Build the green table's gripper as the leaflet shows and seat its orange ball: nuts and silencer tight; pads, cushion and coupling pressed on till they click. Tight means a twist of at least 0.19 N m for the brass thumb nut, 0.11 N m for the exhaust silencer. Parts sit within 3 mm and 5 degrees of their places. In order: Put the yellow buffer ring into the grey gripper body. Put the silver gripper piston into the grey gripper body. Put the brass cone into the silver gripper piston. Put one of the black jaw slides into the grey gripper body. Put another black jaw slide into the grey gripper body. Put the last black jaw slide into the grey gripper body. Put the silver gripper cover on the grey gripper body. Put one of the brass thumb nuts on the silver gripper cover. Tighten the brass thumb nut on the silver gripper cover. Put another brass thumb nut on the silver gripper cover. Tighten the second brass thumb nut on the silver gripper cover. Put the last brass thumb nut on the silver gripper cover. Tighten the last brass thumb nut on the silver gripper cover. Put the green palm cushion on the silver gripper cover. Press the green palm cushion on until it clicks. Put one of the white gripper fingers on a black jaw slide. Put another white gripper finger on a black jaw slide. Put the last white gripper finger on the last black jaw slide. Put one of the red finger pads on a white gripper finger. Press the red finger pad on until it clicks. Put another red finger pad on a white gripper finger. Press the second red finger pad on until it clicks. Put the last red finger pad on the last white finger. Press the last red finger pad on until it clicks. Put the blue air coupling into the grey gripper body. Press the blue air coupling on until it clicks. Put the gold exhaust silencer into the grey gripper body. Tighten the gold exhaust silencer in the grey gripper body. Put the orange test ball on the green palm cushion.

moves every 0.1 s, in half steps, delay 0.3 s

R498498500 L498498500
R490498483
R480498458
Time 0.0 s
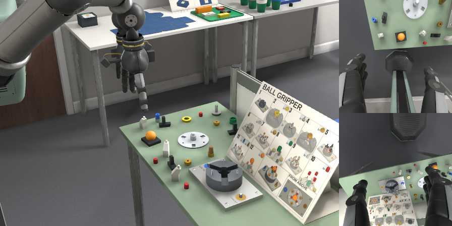C527 R470635542500600500471500596126t500425645i523574647m500574647r477574647e446543473 L456658623500600500529500404126t500576645i523426647m500426647r477426647e411560677

R466498430
R457500407
R459500409 L496498499
R466498428e458532438
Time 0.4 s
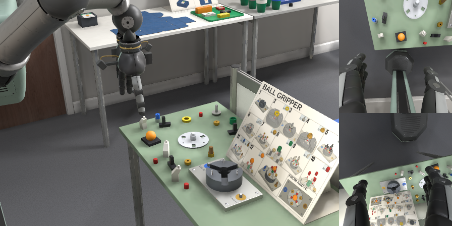C527 R467635536500600500471500596126t500425645i523574647m500574647r477574647e444544468 L456658623500600500529500404126t500576645i523426647m500426647r477426647e411560677

R478498457
R491498485
hold
R497500503
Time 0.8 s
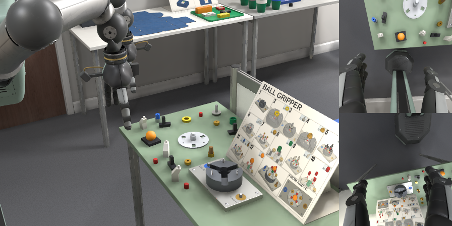C527 R460635517501600501471499596126t500425645i523574647m500574647r477574647e433553450 L455658622500600500529500404126t500576645i523426647m500426647r477426647e411560677

hold
hold
hold
R498496501
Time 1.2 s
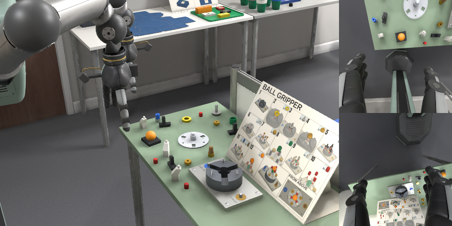C527 R459635517500600500471500596126t500425645i523574647m500574647r477574647e432554448 L456658623500600500529500404126t500576645i523426647m500426647r477426647e411560677

R496494501
hold
hold
hold
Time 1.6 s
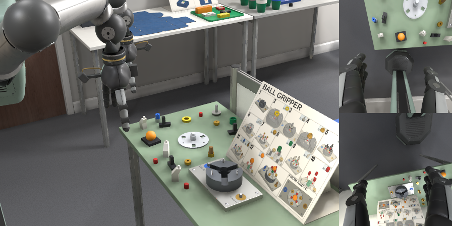C527 R459635517501600500471500596126t500425645i523574647m500574647r477574647e432554449 L456658623500600500529500404126t500576645i523426647m500426647r477426647e411560677

R498494501 L498494500
R498478501e501480502 L498480501e500482498
R498462501e501464502 L498462501e500466500
R496454501e501458502 L496454501e500460500
R496458501e501460502 L496460501e502464499
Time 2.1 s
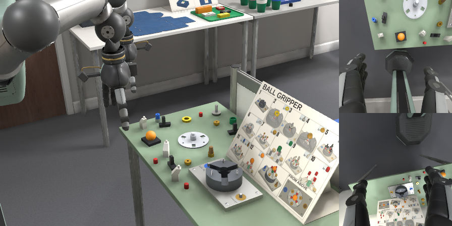C527 R459634517500600500471500596126t500425645i523574647m500574647r477574647e432554448 L456657623500600500529500404126t500576645i523426647m500426647r477426647e411560677

R498468501e505464503 L498468501e504468499
R500484502e506476501 L498484501e504480499
hold
hold
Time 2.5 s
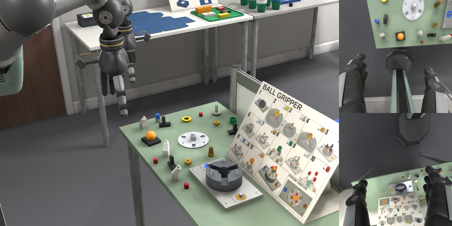C527 R459625517501600500471500596126t500425645i523574647m500574647r477574647e431545448 L455648623500600500529500404126t500576645i523426647m500426647r477426647e410552677

R496498501
hold
hold
B505496495
